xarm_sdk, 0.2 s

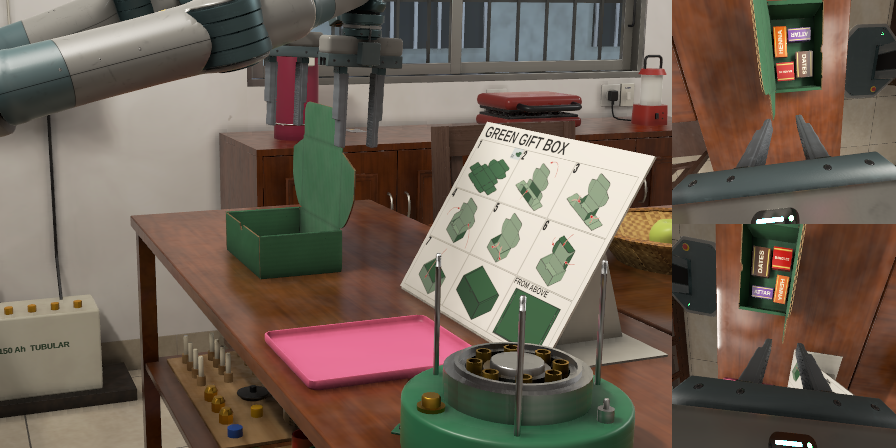R 735 -137 234, -5 0 -100, 100 3 -5, 45. L 703 172 238, -5 -1 -100, -99 -10 5, 44. Camera 175 -1673 439, 32 93 -21, 95 -32 0
right.set_servo_cartesian([735.4, -137.5, 234.0, -177.2, -0.2, 91.8])
right.set_gripper_position(300)
left.set_servo_cartesian([702.8, 171.5, 238.1, 177.1, 0.0, -84.2])
left.set_gripper_position(295)

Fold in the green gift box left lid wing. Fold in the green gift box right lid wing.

right.set_servo_cartesian([736.0, -137.1, 233.6, -177.5, -0.1, 91.7])
left.set_servo_cartesian([724.3, 165.8, 234.5, 177.2, -0.2, -87.8])
